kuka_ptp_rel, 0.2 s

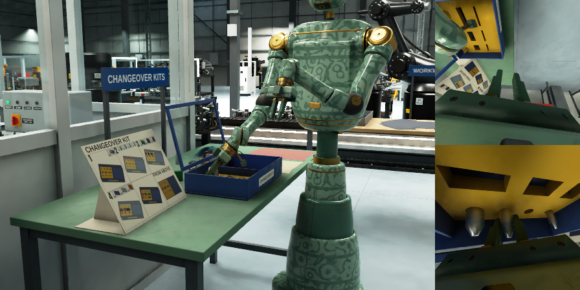R joints 27 -2 -11 46 -20 -68 98, 532 -288 54, 40 -50 -76, 78 63 -1, 24. L joints 34 -4 -48 102 54 -139 100, 444 -16 308, 46 0 -89, 3 100 1, 23. Torso joints 539. Base. Camera 1948 898 504, -77 -62 -17, -63 78 -1

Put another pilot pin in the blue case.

R: PTP_REL {A1 0.62, A2 -0.05, A3 -0.45, A4 -2.01, A5 -0.69, A6 1.12, A7 0.94}
R: GRIP(14.2)
